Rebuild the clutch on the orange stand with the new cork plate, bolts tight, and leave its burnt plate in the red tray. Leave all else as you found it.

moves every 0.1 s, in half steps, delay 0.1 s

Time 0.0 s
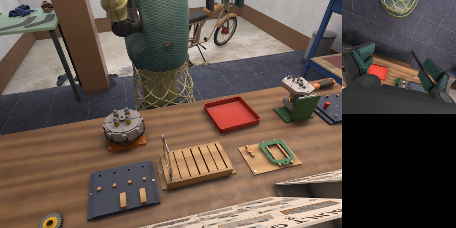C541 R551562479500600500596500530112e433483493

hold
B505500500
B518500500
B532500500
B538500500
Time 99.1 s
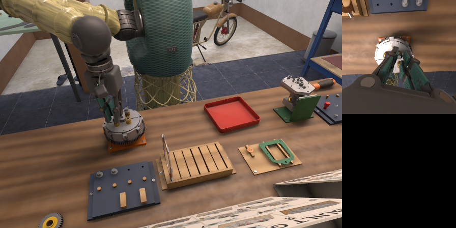C541 R455602373500600500402500520015e363535451

R500500500501604501500
R500500500500606500500e514470511
R501498501499606501500
R501498501501606501500e517468511
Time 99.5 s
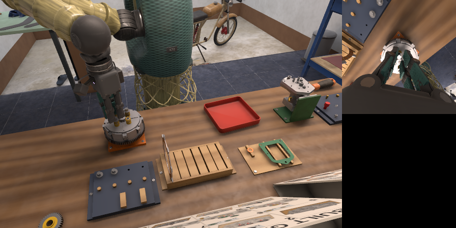C541 R454603372500600500446500584015e366529453

R503498500500606500500
R500500500500608500500e521464513
R500498500499608501500
R501498501501610501500e530460516
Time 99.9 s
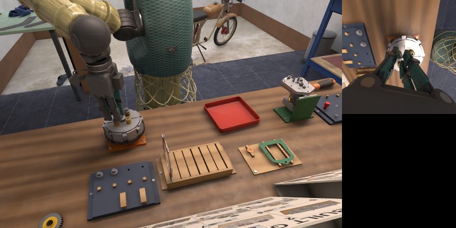C541 R454603373500600500523500597015e370521456

R503498503501612501500
R500498500500612500500e535456518
R500498500500610500500
R501498501501612501500e544454518
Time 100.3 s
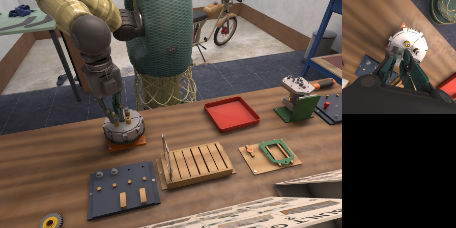C541 R454602373500600500588500548015e378512460

R501498501501610501500
R500498500499612501500e555452521
R500498503499612501500
R501498501501612501500e568454523
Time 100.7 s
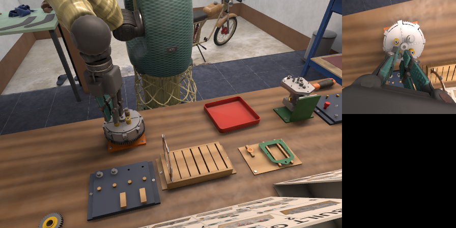C541 R454603373500600500594500466015e388502464

R501498501501612501500
R500500500500612500500e578458521
R500498500500610500500
R500498500500610500500e583468519
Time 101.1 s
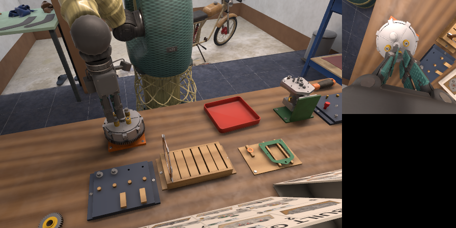C541 R454602373500600500537500407015e404492469

R501506499500600503500
R501514501501584501500e569484507
R501512501500554500500e540492503
R500506500500522500485
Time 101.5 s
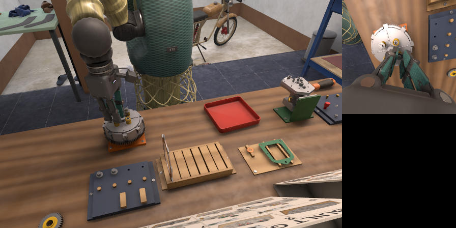C541 R455604373500600501469501405015e422486472

hold
hold
hold
hold
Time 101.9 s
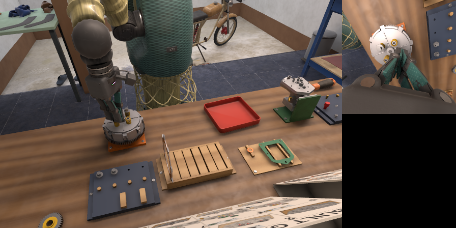C541 R454605373500600501465500406001e424486472

hold
R499498501500482500500
R499498501500464500500
R500498500499446499500
R500498500499428499500e438518489
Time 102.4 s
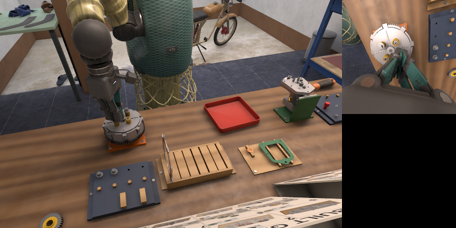C541 R454605373500600500478500403001e421487471

R501498501500408500500e421528483
R500500500500394500500
R500500500500386497500e410542477
R501498501500384497500
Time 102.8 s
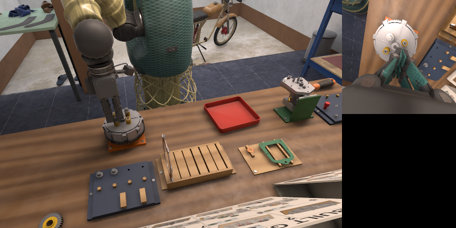C541 R454605373499600500542500409001e406492468

R501500501501384499500e419550476
R501500501501386499500
R501500501501386499500e432554477
R501500501500384500500
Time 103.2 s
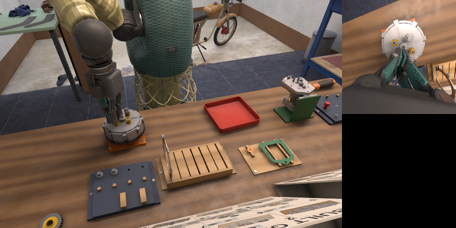C541 R454605373500600500597500474000e389502463

R501500501500386500500e445552479
R501500501501386499500
R501500501500386497500
R501500501500390497500e460548483
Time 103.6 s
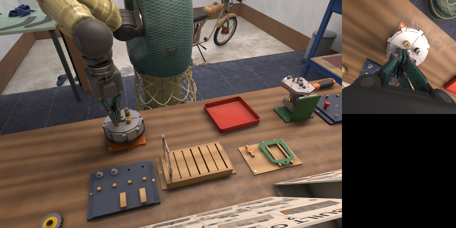C541 R454605373499600500582501557000e377513459

R503500500500390500500
R503500500500390500500e470544484
R501498501500392497500
R501500501500394497500e473540487
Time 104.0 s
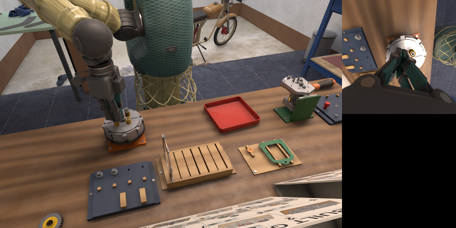C541 R455604372499600500512500599000e371522455

R501500501500396500500
R501500501500394500500e482536487
R501498501501394499500
R500500500501396499500
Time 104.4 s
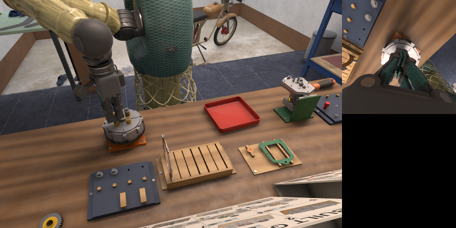C541 R455604373499600500438500578000e366530453

R501498501501400499500e486530491
R501498501500410500500
R500498500500422500500
R501498501500442500500
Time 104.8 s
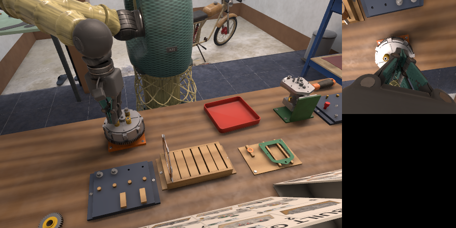C541 R455604372499600500401499515000e363536451

R501498501500460500500
R501498501500480500500
R501498501500494500510
R501498501500500500509
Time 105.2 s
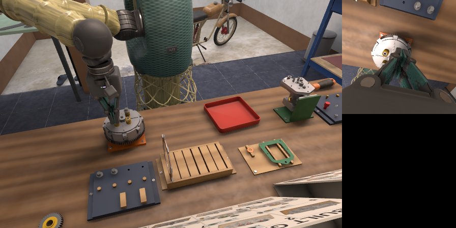C541 R455604372499600500401499483000e363537450

hold
R500500500
R500498500500510500500e496506499
R501490501500540500500
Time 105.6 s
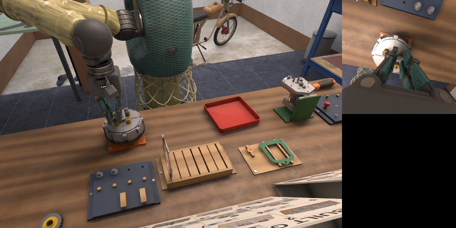C541 R455604373500600500401500483015e363537450

R501486501500570500500
R501488501500590500500
R501494501500602500500e510474510
R500498500500606500500
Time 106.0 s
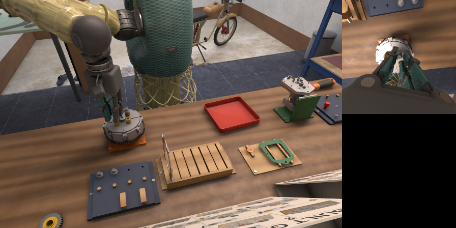C541 R455602373500600500404500529015e364534452

R500500500501606501500e514472509
R501498501501606501500
R501500501500606500500e517468511
R501498501499608501500
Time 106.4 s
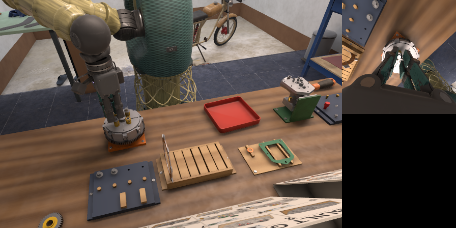C541 R454602373500600501454499589015e367528454

R501498501500606503500e523464514
R503498500500608500500
R501500501500610500500e527462516
R500498500500612500500
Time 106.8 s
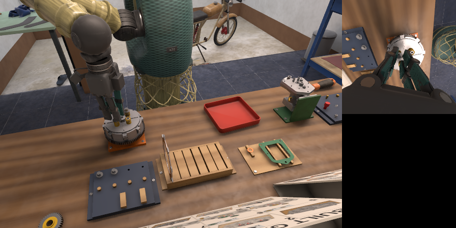C541 R455602373500600500533500594015e372520457

R501498501501612501500e537454517
R501498501501610501500
R500498500499610501500e544454518
R500498500499612501500
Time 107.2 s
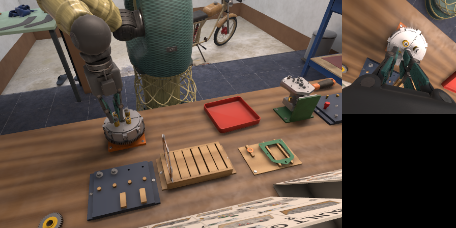C541 R455602373500600500592500539015e380510460

R501498501500612500500e555452521
R501498501501612501500
R500498500501612501500e565454520
R500498500500612500500
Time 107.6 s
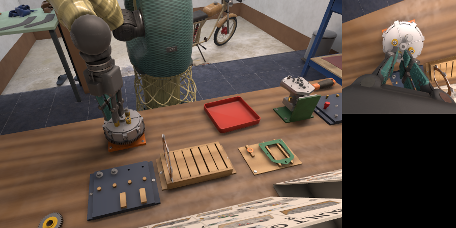C541 R454602373500600500590500457015e392499465

R500498500500610500500e573458523
R501498501500612500500e581462521
R501500501501612501500
R500506500501602501500e582474514
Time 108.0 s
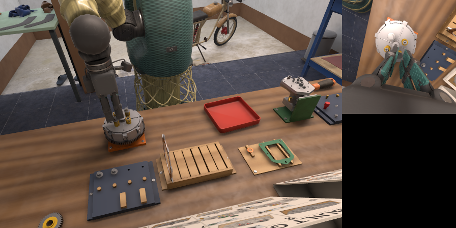C541 R454602373500600500528500404015e408490470

R500514500499584501500
R500514500499554501500
R500504500500520500485
R500498500500502500500
